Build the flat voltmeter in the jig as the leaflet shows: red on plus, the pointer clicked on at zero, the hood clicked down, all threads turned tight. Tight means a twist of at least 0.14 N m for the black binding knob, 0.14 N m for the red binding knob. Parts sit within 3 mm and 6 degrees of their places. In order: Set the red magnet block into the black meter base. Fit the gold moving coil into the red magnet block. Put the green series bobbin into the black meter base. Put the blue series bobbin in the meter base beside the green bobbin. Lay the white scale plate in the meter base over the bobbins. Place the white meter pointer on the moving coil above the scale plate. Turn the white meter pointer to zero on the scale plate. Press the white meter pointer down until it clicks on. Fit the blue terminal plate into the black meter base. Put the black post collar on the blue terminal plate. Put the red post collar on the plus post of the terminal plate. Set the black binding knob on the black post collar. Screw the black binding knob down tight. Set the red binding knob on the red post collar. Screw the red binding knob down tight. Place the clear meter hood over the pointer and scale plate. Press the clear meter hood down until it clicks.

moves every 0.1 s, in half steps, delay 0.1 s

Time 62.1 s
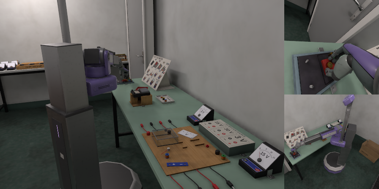C517 R453637833500600500555501583028t515526622i523569623m506569623r492529574l482531565e438581783

R501468497r500501503
R501460497
R499462498r500501502l500501502
R499470498
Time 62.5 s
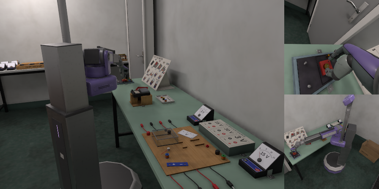C517 R453630833500600500555500583028t515526622i523569623m507569623r492531577l482531569e439575783

hold
R501494497l500501501
hold
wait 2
R508494488t500499500i500501500m500501500
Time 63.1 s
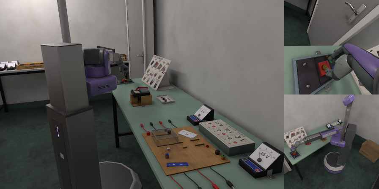C517 R453628833500600500555500583028t515526622i523569623m507569623r492531578l482532570e439574783

R516490477502504499500
R530482460502508499500
R543476444500510500500
R557470422499514498500
